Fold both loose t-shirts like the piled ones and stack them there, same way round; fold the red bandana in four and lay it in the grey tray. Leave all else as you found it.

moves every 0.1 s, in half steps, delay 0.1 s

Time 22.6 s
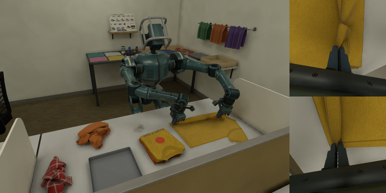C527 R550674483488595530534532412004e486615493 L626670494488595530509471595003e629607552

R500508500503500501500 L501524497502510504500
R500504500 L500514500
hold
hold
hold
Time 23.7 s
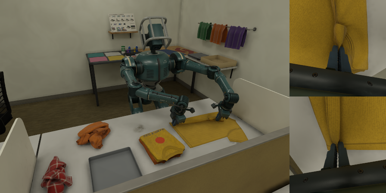C527 R550676483488594532534534412010e487617494 L626675496488594532516470594006e629610552

R504498494 L500496504
R503498492500500500523 L501498497500500500519
R502496490 L503500492
R504494489500500500510 L502500490500502500507
R505496491 L502498490
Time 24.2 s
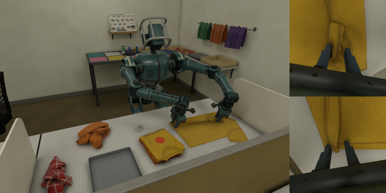C527 R550675481488594532534534412032e489616494 L626674496488594532516470594031e629610552

R504498494 L503498492500500500500
L502500495
hold
hold
hold
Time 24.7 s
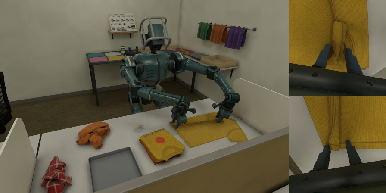C527 R551675480488594532534534412036e490616495 L626674494488594532517470594036e627610550

R498500501497500499500 L501500502495500498500
R497502503492500497500 L500502504492500497500
R498502505487500495500e468486492 L500502504487498495500
R497502508483500492500 L500504504483498492500
R497502508482500493500 L498502505482500493500
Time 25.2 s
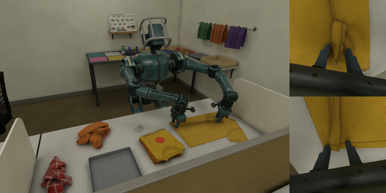C527 R551675480490596525535527410036e487615493 L626674495491596525515477596036e631609554

R498504505482500493500 L499504503480500494500
R501502502482500493500e484498494 L500502500480498494500e525486532
R500502500482500493500 L500502500482498493500
R499502498482500493500 L500502500482500493500
R499502498483500492500 L501502497482500495500
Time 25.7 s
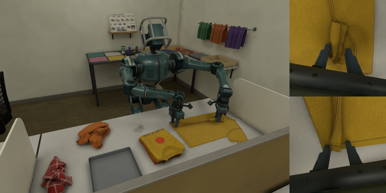C527 R550675481496599509536510407036e479613492 L626675495497600509514491599036e638606563

R501500497489500494500 L503500497489500496500
R501500497495500498500 L501500497495500498500
R503500497 L498500496
R502500495 L499500494
R503500492 L498500490
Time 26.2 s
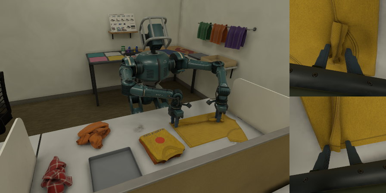C527 R551675480500600500536500407036e477613491 L626675494500600500513500599036e641605567

R503500492 L498502490
R505500491 L497502488
R505500487 L498500486
R506500484 L496500482
R506500484 L498500481
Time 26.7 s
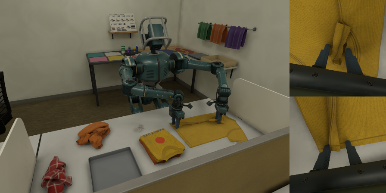C527 R552675478500600501536501407036e478613492 L626675491500600500513500599036e639606564

R506500484 L497500479
R507500482 L497500477
R510500478 L496500476
R509500476 L498500475
R508500474e519494503 L497500473
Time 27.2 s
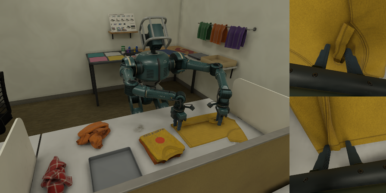C527 R554675472500600501536501407036e481613492 L625675485500600500514500599036e635607559

R510500474 L496500471
R509500476 L498498475
R508500483 L500498480
R504500489 L500498489
hold
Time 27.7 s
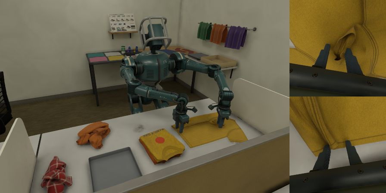C527 R556675467500600501536501407036e486613493 L624675479500600500513500599036e630608553

hold
L500500500
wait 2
R499500503
R499500507
R496500511
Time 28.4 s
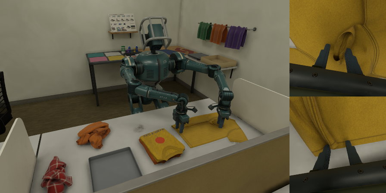C527 R556676467500600501536501407036e486613493 L624675479500600500514500599036e630608553

R494500511
R494500511
R495500513
R496500515
R494500516
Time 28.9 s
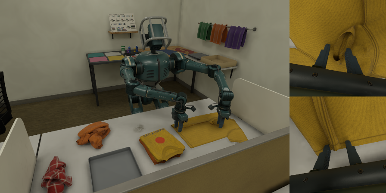C527 R554675470500600500536500407036e483613492 L624675479500600500514500599036e630608553

R493500514
R495500513
R495500513
R495500513
R495500513
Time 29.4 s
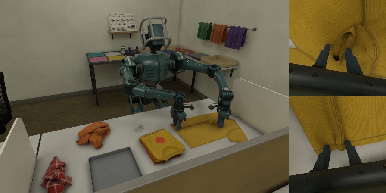C527 R553675474500600500536500407036e481613492 L624675479500600500513500599036e630608553

R495500513
R495500513
R495502513
R495502513
R495500509
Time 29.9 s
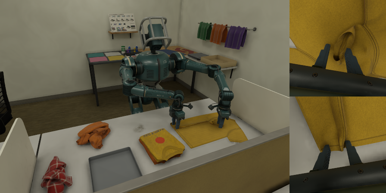C527 R552675477500600500536500407036e479613492 L624675479500600500514500599036e630608553

hold
R500500500
hold
hold
R500476500500500500505 L499476498500500500503
R501456497500502500507e497470499 L500456496500498500504
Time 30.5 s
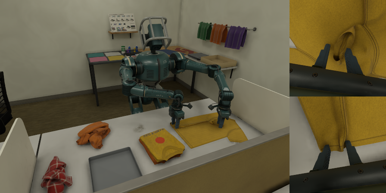C527 R551675478500600500536500407036e478613491 L624675479500600500514500599036e630608553

R502458495499510498500 L499458494500490500500
R502476495499518498500 L499478494498482501500
R503490492499526498500 L499492494499474503500
R503494492499530498500 L499496494497470503500
R505498491499530498500 L499498492497470503500
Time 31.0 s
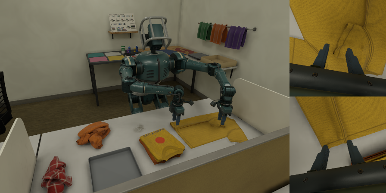C527 R552667477501600500521500402043e477608491 L624667477499600499499501600040e629605553

R505498491499532498500 L499498494497468503500
R504498489499532498500 L499500494499468503500
R504498489499532498497 L501500493498470501500
R504498489499532498500 L500498491496470502500
R504498489497532499500 L500498491497468503500
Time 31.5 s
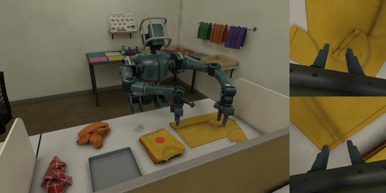C527 R553667474503600499492499400040e478608491 L624667475497600496470503595040e629605552

R504498489497530499500 L500498491497468503500
R503500488499530498500 L499500492497470503497
R505500487499532498500e504496500 L499500492497470503497
R505498487499532498500e507494501 L500500491497470503500
R504498485499530498500e507494501 L500500491499470503500
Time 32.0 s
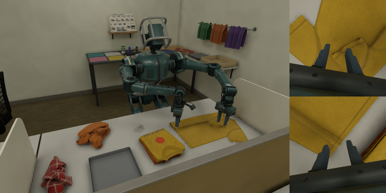C527 R554667471503600497463498407040e480608492 L624667473495600492444503583037e629605552

R504500485499532498500 L501500493499468503500
R506498484498532496500 L500498491496468502500
R506498484497532497497 L501498493496470502500
R505500482497530499500 L500498491497470503500
R505500482499530498500 L502500490497468503500
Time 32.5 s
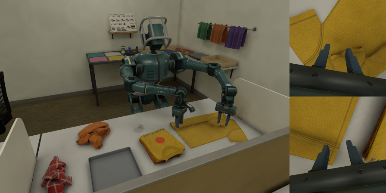C527 R555666467504600495438498422037e481608492 L624666471495599489423503563037e628605552

R505500482499532498500 L502500490497470503500
R505500482499532498500 L501500493499470503500
R507500482499532498500 L500500491499468503500
R506498480498532496500 L502500490496470502500
R506498480498530496500 L502500490496470502500
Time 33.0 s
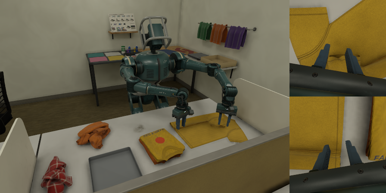C527 R557666462504600494418499443037e485608493 L624666468496599486408502538037e628605551

R506500480499530498500 L503500492497470503500e497490499
R505500482497526499500 L501500493499474503500
R505500487497518499500 L502500495498482501500
R503498492500510500500 L501500497498490501500
R501500497
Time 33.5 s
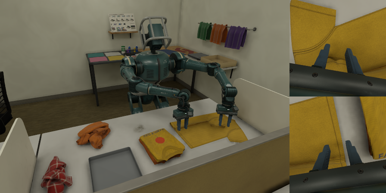C527 R558666457503600492407500463037e488609493 L625666467498598483401501517037e627604551

hold
hold
B504501500
L500500500 B516502500
B532504500
R501504497500500500500 B545506500
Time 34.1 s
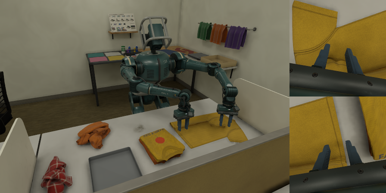C527 R559666456503600492407500464037e490609491 L626666465497598482401500516037e628604549

B551507500
B548507500
B537506500
B521503500
hold
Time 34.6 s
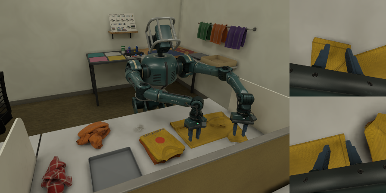C527 R571667434503600492407500464037e501609470 L637667443497598483401500516037e640604527

hold
hold
hold
hold
hold
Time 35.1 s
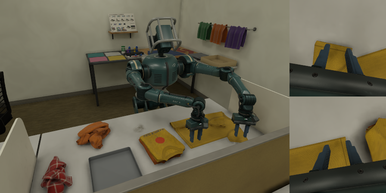C527 R571666433503600492407500464037e501609469 L638666442497598483401500516037e640604526

R501508502 L503506503
R502516504 L505514506
R501524506 L508524508
R501528508 L508528508
R500534504 L507530506
R501532502 L503530503
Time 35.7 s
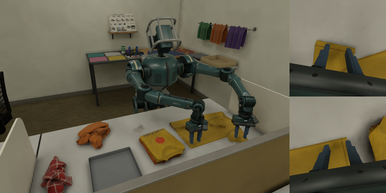C527 R572671434503600492407500464037e501611469 L639671443497598483401500516037e642606527

R501526502 L501526502
R501520502 L501520502
R500510500 L500510500
hold
L500500500500500500497
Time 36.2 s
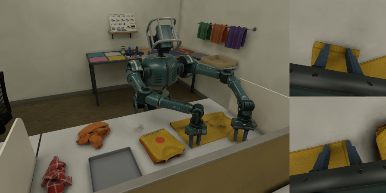C527 R572677434503600492407500464037e502615469 L640676444497598483401500516037e642608527

L500500500500500500509
hold
hold
hold
R500502500
R500504500 L500504500
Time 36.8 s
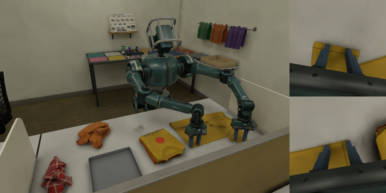C527 R572677434503600492407500464037e502615469 L640676444497598482401500516036e642608527

R500506500 L500506500
R502508499500500500497 L499508498
R502508499 L499508498
R500508500
R500508500
hold
